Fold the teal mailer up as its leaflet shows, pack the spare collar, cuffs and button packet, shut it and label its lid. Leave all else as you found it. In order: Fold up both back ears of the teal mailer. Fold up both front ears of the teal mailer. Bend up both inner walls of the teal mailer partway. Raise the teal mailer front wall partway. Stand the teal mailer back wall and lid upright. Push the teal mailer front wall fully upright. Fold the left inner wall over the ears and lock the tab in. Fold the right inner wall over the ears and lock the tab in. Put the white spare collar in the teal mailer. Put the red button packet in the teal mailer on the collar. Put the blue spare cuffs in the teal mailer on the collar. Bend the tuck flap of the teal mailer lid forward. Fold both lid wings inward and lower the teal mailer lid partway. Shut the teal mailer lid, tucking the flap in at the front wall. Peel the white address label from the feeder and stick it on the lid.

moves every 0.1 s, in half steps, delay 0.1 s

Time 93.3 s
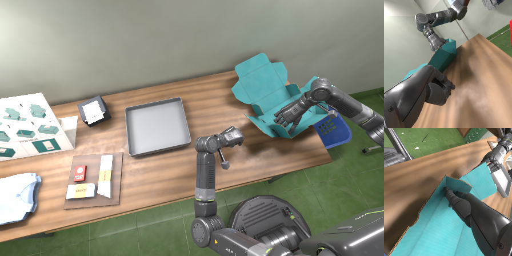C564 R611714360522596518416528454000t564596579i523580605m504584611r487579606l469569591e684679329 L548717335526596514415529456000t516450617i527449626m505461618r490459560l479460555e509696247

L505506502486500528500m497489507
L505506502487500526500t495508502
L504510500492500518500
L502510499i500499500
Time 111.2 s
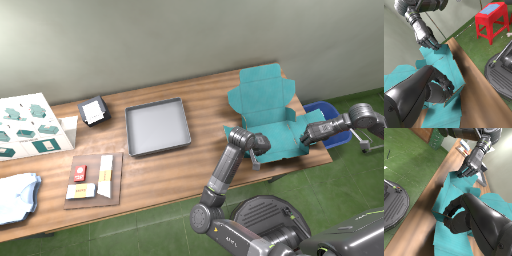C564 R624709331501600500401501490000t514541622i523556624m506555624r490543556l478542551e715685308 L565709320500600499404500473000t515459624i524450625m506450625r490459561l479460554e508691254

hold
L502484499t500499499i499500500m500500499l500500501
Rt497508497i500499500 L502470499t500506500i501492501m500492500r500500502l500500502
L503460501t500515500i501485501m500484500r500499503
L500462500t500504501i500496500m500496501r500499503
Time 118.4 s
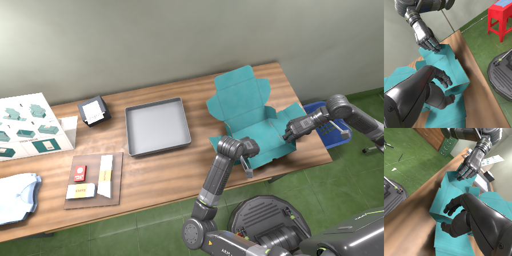C564 R608710336501600500404500472023t515528624i523565625m507566625r490540566l479540559e697689318 L554710316500600499410500457023t515472624i523435625m506434625r490460566l479461559e502690244

R502478499i500504500 L499452498t500503500m500497500
R502472499 L502430503t500507500i500494500m500493500
R502470499 L507422512t500503500i500497500m500497500
R502470499 L520432535t501507500i500493500m500493500
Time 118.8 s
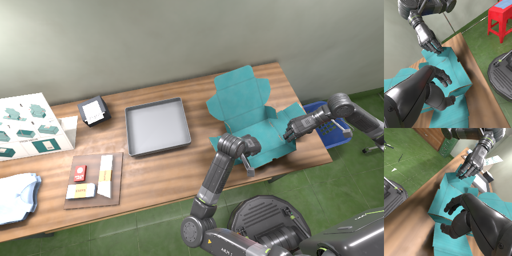C564 R609706336501600500404500472030t515524624i523570625m507570625r490540566l478539560e696687320 L554700316500600500410500457035t515478624i523429625m506428625r490460566l479461559e501686249

R503468501t500497500i500503500m500502500 L531452558t501511500i500489500m500490500
R502466503t500491500i500508500m500508500 L544484578t500513500i500488500m500488500
R502464508t500486500i500513500m500513500 L548512585t500509500
R503462514t500487500i500513500m500513500 L549538583
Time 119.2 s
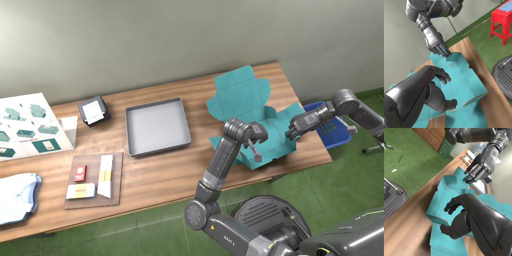C564 R609700337501600500404500472040t515519624i524575626m507575626r490540566l478539560e695684322 L560693329500600499410500457057t515489624i523417625m507417625r490460566l479461559e509682264

R506462519t500491500 L547552570
R506462522 L541572548
R506462522 L533586530
R506462522 L527594515
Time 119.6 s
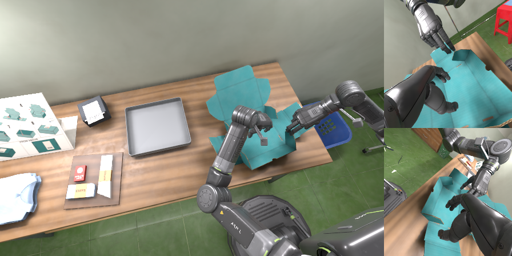C564 R610693341500600499404500472062t515508624i524585626m507585625r490540566l478539560e693680325 L569705342500600499410500457062t515492624i523415625m507415625r490460566l479461559e517686270

R505464520 L523590508
R503476514 L515560503
hold
hold
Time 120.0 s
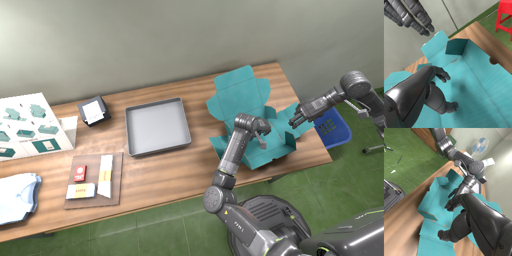C564 R611687345500600499404500472062t515508624i524586626m507585625r490540566l478539560e692678327 L573719344500600499410500457062t515492624i523415625m507415625r490460566l479461559e521691268

hold
hold
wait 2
R498498497 L497498499
hold
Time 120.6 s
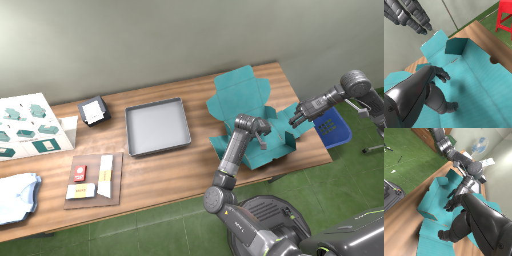C564 R611687345501600499404500472062t515508624i524586626m507585625r490540566l478539560e692678327 L573719344500600499410500457062t515492624i523415625m507415625r490460566l479461559e521691268

hold
R499498498
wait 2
L497508499
L496520500500498500500
L494530501500496500500
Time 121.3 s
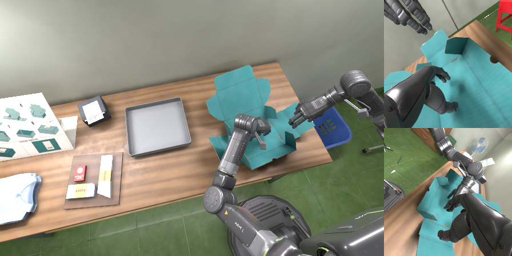C564 R611687345501600499404500472062t515508624i524586626m507585625r490540566l478539560e692678327 L573721344500600499410500456062t515492624i523415625m507415625r490460566l479461559e521691268

L495530503
L495530503501496502500
L494530501501496502500
L493532499
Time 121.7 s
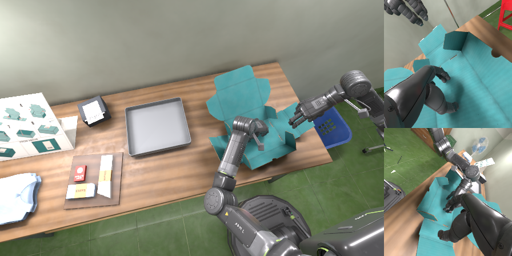C564 R611687345500600500404500472062t515508624i524586626m507585625r490540566l478539560e692678327 L572724345500600500411500454063t516493624i524415625m507416625r490460566l479461559e521692267

Lt499498500m499498501
Li500499500
Lt498497501i499498501
hold
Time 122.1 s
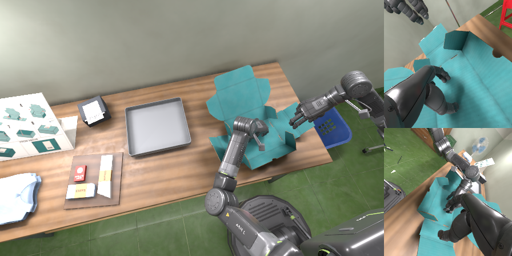C564 R611687345500600500404500472062t515508624i524586626m507585625r490540566l478539560e692678327 L572724345500600501411500454063t516494624i524416625m507415625r490460566l479461559e522692267

Rt505502501i500503500m500501500 Lm499498502
Rt529517500i501519497m500511501r500499505l501500501 Lt497497500
Rt551542488i502536489m499533498r498509534l500500514 Lt497497500i499497500m500498501
Rt551564469i503546478m498554487r494551554l492523541 Lt497496500m500497501
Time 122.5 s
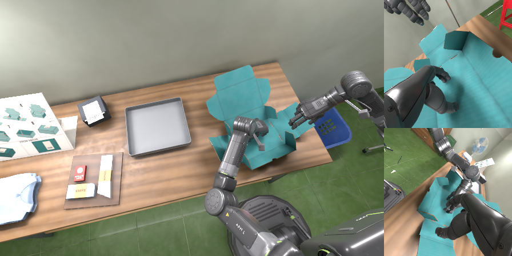C564 R611687345500600500404500472063t543522624i525604623m507598627r490539575l479538563e692678327 L572724345500600501411501454063t516493625i524416626m506415625r490460566l479461559e521692267

Rt522574455i502535479m498550481r493595533l481563538
Rt493559460i501519486m498531483r492595498l480582510
Rt483534476i500509491m499511491r498559477l487562487 Lt496496500
Rt491511492i500502498m500502498l496525485
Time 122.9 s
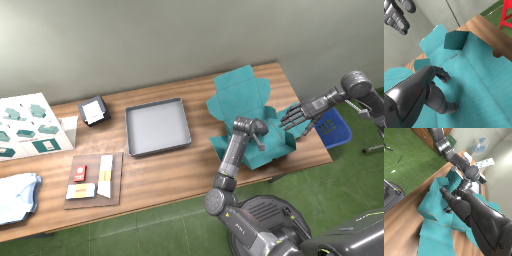C564 R611687345500600500404500472030t563599577i527639602m504648608r481639603l459615593e692678327 L572724345500600501411501454063t516493624i524415626m506415625r490460566l479461559e521692267

Rt497503499i499485509m500491506r502501498l500505495
Rt502498503i497460513m500468513r502480512l502492505 Lt496495500
Rt503496504i497449505m500447507r504455514l506473511 Lt495495500i499498500
Rt501497503i498459495m500449497r503447505l507458506
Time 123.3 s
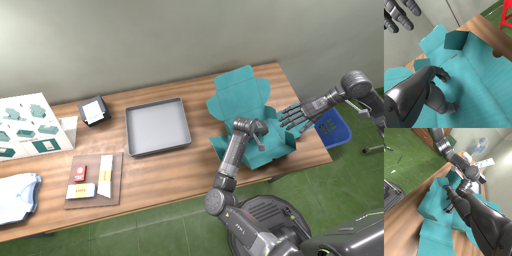C564 R611687345500600500404500472000t562599578i524602613m504616620r484622612l462610595e692678327 L572724345500600501411501454063t516493624i524414626m506414625r490460566l479461559e521692267

Rt500498502i499480494m501470493r502458495l506461497
Rt501498501i500492496r501478493l503477494
Rt503498500i500497498m500496497r501491496
Rl501496498 Lt494495500
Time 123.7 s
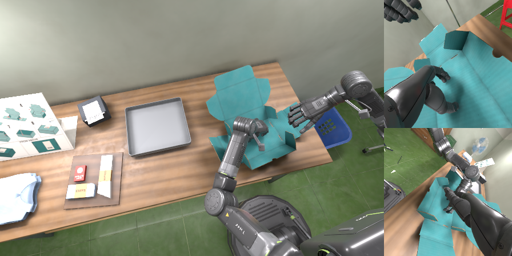C564 R611687345500600500404500472000t563596580i523581605m505586613r487579607l467571593e692678327 L572724345500600501412500453063t516493624i523414625m506414625r490460566l479461559e521692267

R494504526502502495500
R486508568505504488500 Lt494494500m499497502
R478512600506506483500
R474516613505506481500
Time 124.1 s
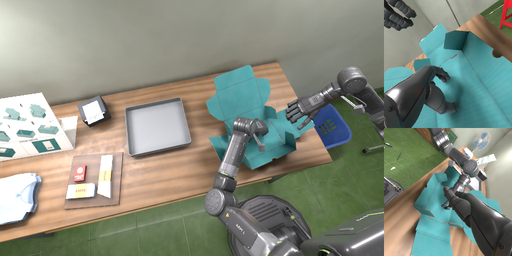C564 R609688355507600502404507475000t565596579i523581605m505584611r487578606l468568591e686675330 L572724345500600501412501453063t516493625i523414625m506414625r490460566l479461559e521692267

R473520614504506482500 Li500499500
R471526611504504486500
R469538600
R470552586503500496500 Lt494494499
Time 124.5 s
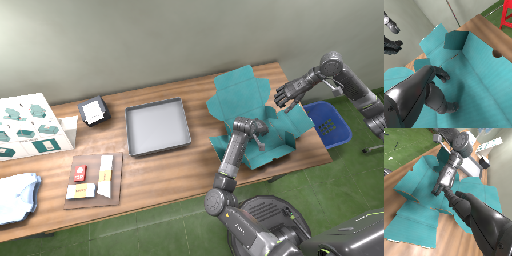C564 R604693376516599503404517478000t565596579i523581605m505584611r487578606l468568591e671667335 L572724345500600501412501453064t516493625i523414626m506414625r490460566l479461559e521692267

R476566567
R482576549 Lt493493499i501500499
R488564532 Li501500500
R494536515 Li501501500
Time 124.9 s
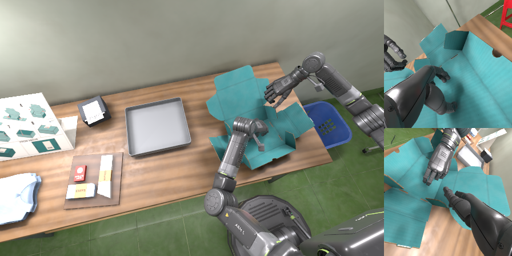C564 R600706386517598503404518478000t565596579i523581605m505584611r487578606l468568591e662667335 L572724345500600501411501454061t512490624i524414625m507415625r490460566l479461559e521692267

Lt497496500i500501500
Lt498497501
Lt499498501
Lt500499501
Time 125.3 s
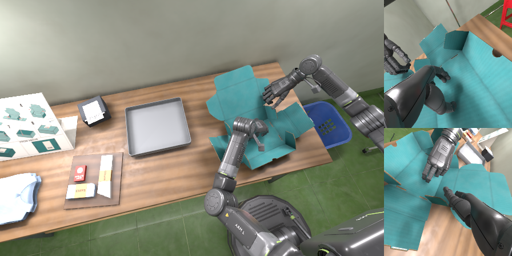C564 R600707386517598504404518478000t565596579i523581605m505584611r487578606l468568591e662668335 L572724345500600501411501454059t512489624i524415625m507415625r490460566l479461559e521692267

hold
R497502504 Lt501500500
R497502506 Lt501500500
Lt501500500
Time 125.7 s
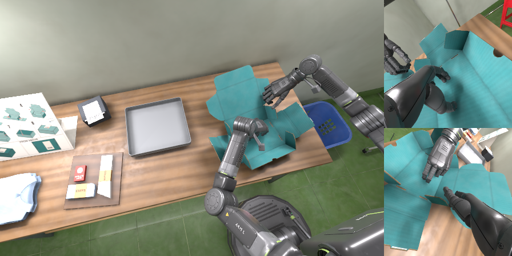C564 R600708387517598504404517478000t565596579i523581605m505584611r487578606l468568591e661667335 L572724346500600502411501454061t513490624i524415625m506414625r490460566l479461559e521692267

R497500504 Lt501501501
Lt501501501
Lt502501501
R499500498 Lt502502501
R505502484 L494534494
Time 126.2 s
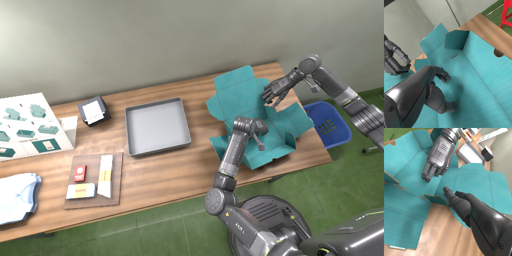C564 R600708387517598504404517478000t565596579i523581605m505584611r487578606l468568591e661667335 L572724346500600502411501454061t514490624i524415625m506414625r490460566l479461559e521692267

R515504462 Lt502502501m500498501
R521502447
R523496443 Lt502503500
R520498443
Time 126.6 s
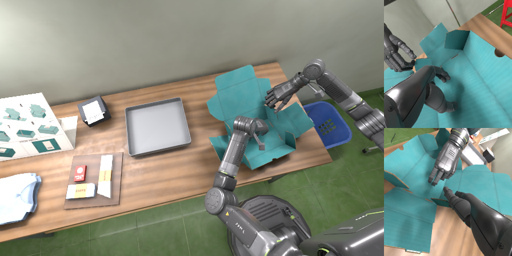C564 R603708378517598505404517478000t565596579i523580605m505584611r487578606l468568591e671673333 L572724346499600501411500454061t514491625i524415625m506414625r490460566l479461559e522692268

R519500441500500500500 Lt503503500
R517508440511500499500
R518516442525502495500m501500501 Lt503503500m500498501
R514522451529502495500
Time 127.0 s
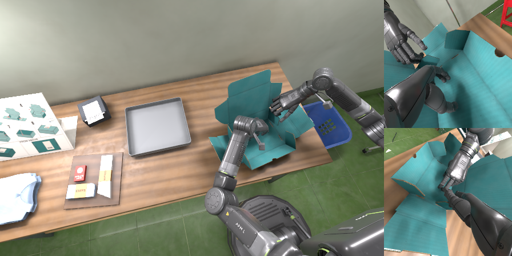C564 R607708367517598512404519480000t565596579i523580605m504584610r487578606l468568591e682679329 L572724346500600501411500454062t514491624i524415625m506414625r490460566l479461559e522692267

R508524466526502497500e544514480
R502520483517500497500 Lt503504500
Rm501502502
Li500500501
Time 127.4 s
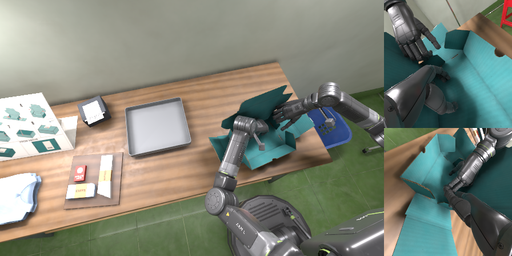C564 R609711363517595526404522484000t565596579i523580605m505583610r487578606l468568591e689681326 L572724346500600502411500454062t514491624i524415625m506414625r490460566l479461559e522692267

Lt504504501
Rm501503502
Rl500501500 L493520492t504508500i500495500m500494501
Rm501504502 L493488492t504510500i500494500m500493501
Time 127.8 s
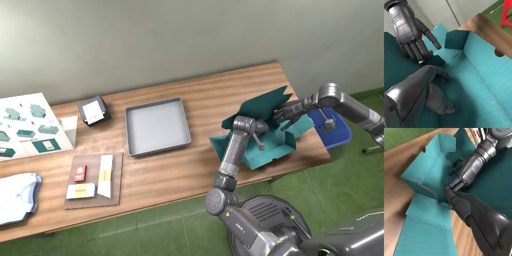C564 R609711363517595525404522483000t565596579i523580605m505582610r487578606l468568591e689681326 L572724346500600501411500454063t515492625i524414626m506413625r490460566l479461559e522692267

Rm501504503 L495450491t504510500i500494500
L497410495t499501500i500498500
Rm500505503 L492398486t497493500i500504500m500504499
L478410462t497488500i500510500m500510499
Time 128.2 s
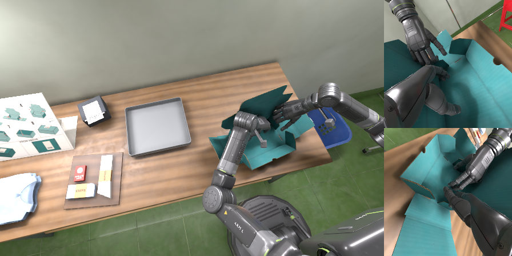C564 R608710363517595525404521483000t565596579i523580605m505583611r487578606l469569591e689681326 L571710344500600500412500453074t517498624i524410626m506408626r490460566l479461559e519687269

L465428437t498488500i500510500m500511499
Rl499500499 L455440420t499489500i500510500m500512500
L452450415t500490500i500511500m500512500
L451456413t500490500i500510500m500511500
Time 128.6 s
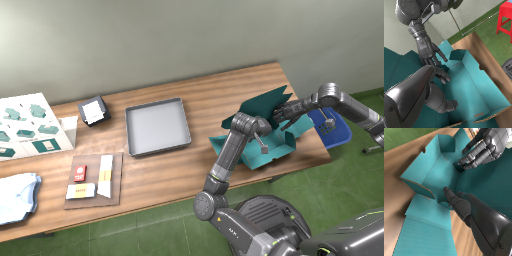C564 R608710363517595525404521483000t565596579i523580605m505584611r487578606l468569591e689681326 L564699332500600501412500453050t515486625i524421626m506421626r490460566l479461559e512685264

Rm500505503l499500500 L451474417497500499500t500492500i500506500m500505500
L454508427t500497500i500503500m500504500
Rl499500501 L463534447t500501500i500502500m500501500
L480528472t500497499i500504499m500504499r500500499
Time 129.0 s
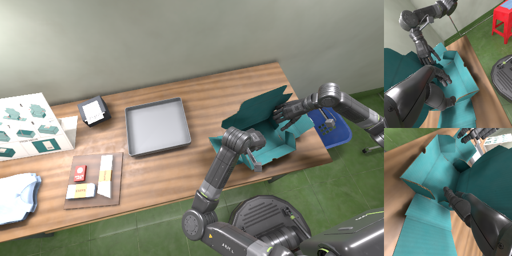C564 R608710362517595525404521483000t565596579i523580605m505585611r487578606l468569591e689681326 L555697316500600500412500453034t515478625i524430626m506430625r490460566l479461559e501686248

Lt500498500i500501500m500501500r500500501
Rm500503502 Lr500500501
hold
Li500499500
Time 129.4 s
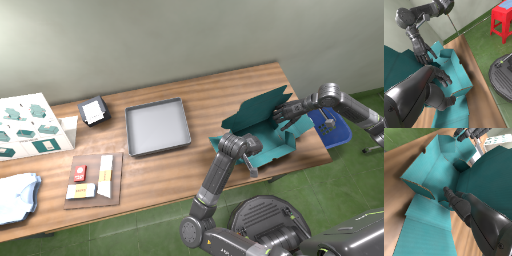C564 R608710362517595525404521483000t565596579i523580605m505585611r487578606l468569591e689681326 L554699315500600500412500453031t515476625i524431626m506431625r490460567l479461559e500686246

L498500501m500499500
Rm501502502l501500500 L498508501t500495500i500506500m500505500
L498526501r500500499
L500544500t500495500i500506500m500505500
L500552500t500495500i500505500m500505500
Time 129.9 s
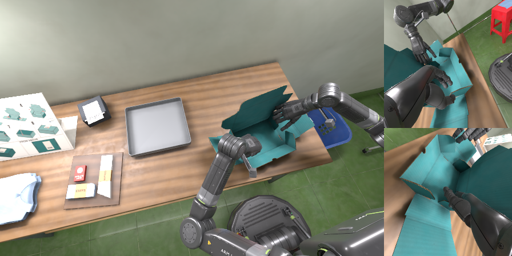C564 R608710363516595525404521483000t565596579i523580605m505585611r487578606l469569591e689681326 L553703315500600500412500453021t515472625i524436626m506435625r490460566l479461559e501688244

Rm500502502l499500500 L502546499t500496500
L500526500t500497499i500503499m500502499
Rm500501502 Lt500499500m500501500
Lt500499500
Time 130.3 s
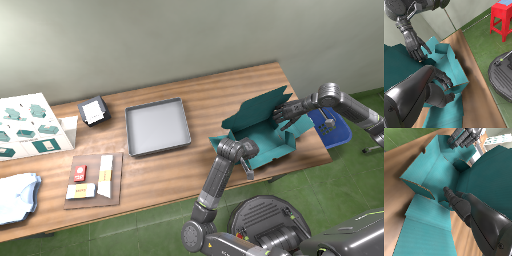C564 R608710362517595525404521483000t565596579i523580605m505584611r487578606l468568591e689681326 L553709315500600500412500453013t515468624i524440625m506439625r490460566l479461559e501690242

Lt500497500i500504500m500504500
Lt500495500i500503501m500505500
Li500504500m500505500
Lt499496500i500505500m500505500
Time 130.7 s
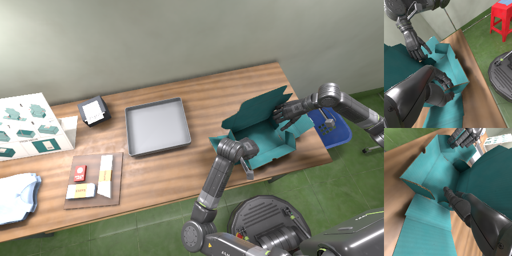C564 R608710363517595525404521483000t565596579i523580605m505583611r487578606l468568591e689681326 L553709315500600500412500453006t516464624i524443626m506443625r490460566l479461559e501690242

Rm500503502 Lt499496500i500506500m500505500
Lt500496500m500505500
Lt500498499i499501499m500501499
Rm500503501 Lt501492497i499503498m500502498r500500499l500500499
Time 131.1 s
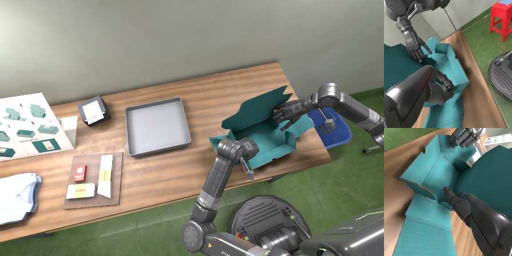C564 R608710362517595525404521483000t565596579i523580605m505583611r487578606l468568591e689681326 L553709315500600500412500453001t515463625i524447626m506447626r490460566l479461559e501690242

L499502507t501487495i498505497m500504497r500500497l501500497
L495506524t502486495i499506498m500506497
L492510539i498507497r500500497
Rm501503502 L489518545i499506498r500500497l501499498
